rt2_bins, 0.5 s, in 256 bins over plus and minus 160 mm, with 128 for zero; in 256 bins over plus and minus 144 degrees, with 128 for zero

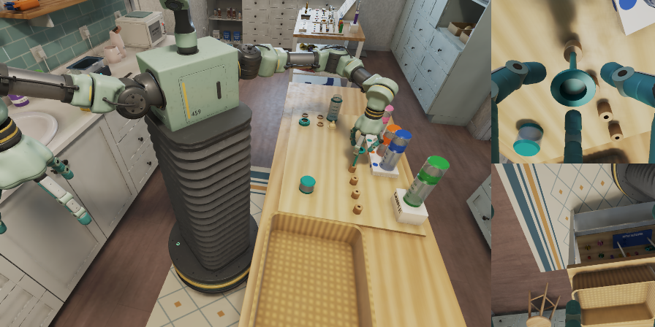R 321 -468 393, 0 0 -100, 0 100 0, 142, tips 0 -82 147, 71 41 147, -71 41 147. L 443 464 136, 0 0 -100, 72 69 0, 56, tips 0 36 146, 31 -18 146, -31 -18 146. Base. Camera 787 -364 780, -58 45 -68, 61 79 0

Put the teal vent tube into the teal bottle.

0 128 128 128 128 128 128 0 128 128 128 128 128 128 128 128 128 128 128 128 128 128 128 192 128 119 128 119 133 127 137 133 128 128 128 128
